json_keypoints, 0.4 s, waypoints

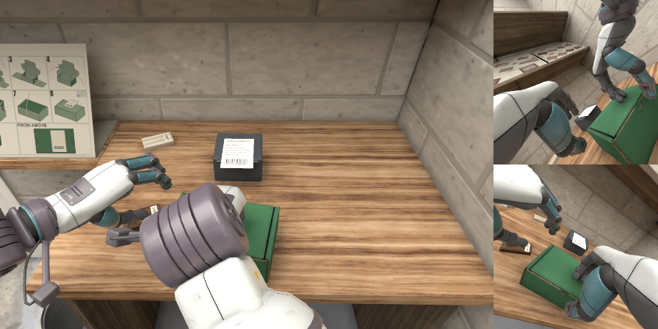R 550 -37 912, 11 1 -99, 99 5 11, 55, tips 21 22 153, 30 96 155, 6 98 154. L 584 115 951, 64 -19 -74, -64 40 -65, 52, tips 21 -21 153, 29 -94 155, 6 -94 154. Base. Camera 236 -166 1379, 73 20 -65, 25 -97 -1
{"right": {"points": [537.2, -37.5, 1031.1, 512.8, -38.3, 907.9, 586.9, -34.8, 915.7], "thumb": [21.4, 21.8, 153.0], "index": [30.1, 95.8, 154.7], "middle": [6.3, 97.8, 154.4]}, "left": {"points": [507.5, 137.4, 1040.4, 561.2, 129.0, 927.5, 607.4, 100.2, 974.5], "thumb": [21.2, -21.5, 153.2], "index": [29.5, -94.0, 155.0], "middle": [5.7, -93.5, 154.4]}, "base": [0.0, 0.0, 0.000]}

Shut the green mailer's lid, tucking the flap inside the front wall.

{"right": {"points": [538.5, -38.3, 1021.3, 511.5, -39.0, 898.7, 585.3, -35.4, 904.8], "thumb": [21.6, 21.4, 153.0], "index": [30.1, 95.1, 154.7], "middle": [6.4, 96.6, 154.3]}, "left": {"points": [507.6, 137.6, 1040.7, 561.5, 129.1, 928.0, 607.3, 100.5, 974.7], "thumb": [20.6, -22.3, 153.2], "index": [29.5, -93.8, 155.0], "middle": [5.7, -93.5, 154.3]}, "base": [-0.1, 0.0, 0.000]}
